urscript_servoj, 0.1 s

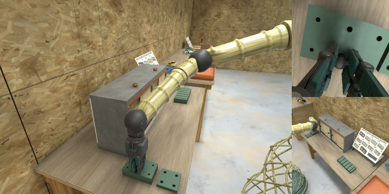R joints 72 5 81 62 79 72 -18, 828 145 63, 0 1 -100, -98 22 0, 18. Torso joints 798. Base. Camera 703 652 632, 15 -90 -42, -99 -16 -1
servoj([1.2643, 0.0880, 1.4150, 1.0744, 1.3803, 1.2645, -0.3139])
rq_move(214)
set_torso([0.798])
set_base([0.000, 0.000, 0.0000])

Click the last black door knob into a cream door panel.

servoj([1.2718, 0.0931, 1.4140, 1.0881, 1.3801, 1.2702, -0.3058])
rq_move(255)
set_base([0.000, 0.000, -0.0003])
